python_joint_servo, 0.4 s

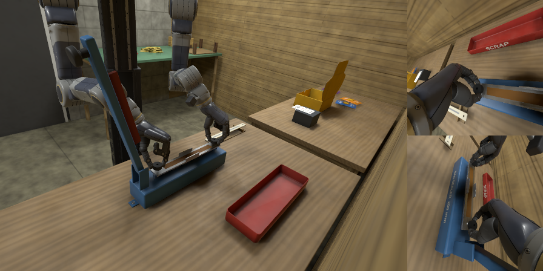R joints 1 16 -14 89 32 -74 -74, 489 -41 910, 31 -5 -95, 16 99 0, 11, tips 14 28 124, 16 63 125, 7 45 63, -10 42 56, -22 42 51. L joints -25 2 7 103 -34 -90 64, 423 205 904, -1 0 -100, -63 -78 0, 18, tips 13 -29 124, 24 -63 125, 6 -60 125, -10 -43 56, -22 -42 51. Torso joints 694. Base. Camera 1000 -230 1325, -72 48 -50, 50 86 10
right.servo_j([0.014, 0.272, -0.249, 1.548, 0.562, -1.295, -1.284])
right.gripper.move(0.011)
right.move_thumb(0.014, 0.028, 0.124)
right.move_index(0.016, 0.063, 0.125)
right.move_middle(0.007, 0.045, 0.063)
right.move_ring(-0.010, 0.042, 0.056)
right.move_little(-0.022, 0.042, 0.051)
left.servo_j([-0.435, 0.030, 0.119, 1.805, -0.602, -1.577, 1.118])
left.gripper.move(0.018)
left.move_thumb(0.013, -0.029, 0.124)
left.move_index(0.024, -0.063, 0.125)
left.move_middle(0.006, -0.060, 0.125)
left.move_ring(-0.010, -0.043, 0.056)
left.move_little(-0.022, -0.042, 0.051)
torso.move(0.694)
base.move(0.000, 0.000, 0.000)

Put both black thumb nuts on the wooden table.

right.servo_j([0.011, 0.279, -0.249, 1.584, 0.551, -1.326, -1.250])
right.gripper.move(0.000)
right.move_thumb(0.017, 0.046, 0.118)
right.move_index(0.019, 0.042, 0.118)
right.move_ring(-0.011, 0.043, 0.056)
right.move_little(-0.021, 0.041, 0.052)
left.servo_j([-0.377, -0.081, 0.165, 1.902, -0.397, -1.320, 0.701])
left.gripper.move(0.024)
left.move_thumb(0.012, -0.025, 0.125)
left.move_index(0.024, -0.067, 0.125)
left.move_middle(0.006, -0.064, 0.125)
left.move_ring(-0.010, -0.042, 0.056)
base.move(0.000, 0.000, 0.001)
